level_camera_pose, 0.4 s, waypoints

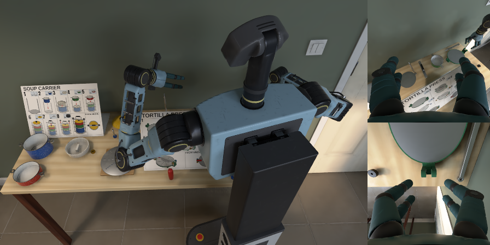R 451 953 1035, 8 100 0, -2 0 100, 59, tips 19 -38 131, 19 38 131, -19 38 131, -19 -37 131. L -93 627 884, 39 57 72, 88 0 -48, 112, tips 19 66 131, 19 -66 131, -19 -66 131, -19 66 131. Base. Camera 1080, -3 71 70, 100 4 0
R613738509508600500498500600059t500500500i500500500m500500500r500500500 L477657471539557572588500452112t500500500i500500500m500500500r500500500 B500500500

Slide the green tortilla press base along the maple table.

R614754509508600501498499600059
